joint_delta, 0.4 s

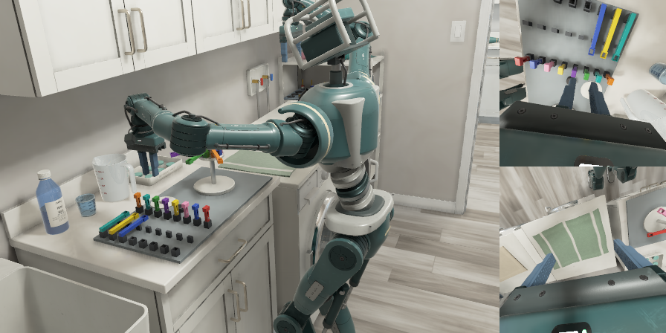R joints 164 53 -126 91 -49 116 -146, 345 -331 419, 0 0 -100, 0 100 0, 110. L joints 118 62 -111 91 103 -94 -59, 471 376 180, -1 -1 -100, 100 8 -1, 26. Torso joints 420. Base. Camera -471 1254 680, 51 -77 -37, -85 -53 -6

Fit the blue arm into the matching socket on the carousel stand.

R500501500501499500500500 L410562464390451600328500 B500500500
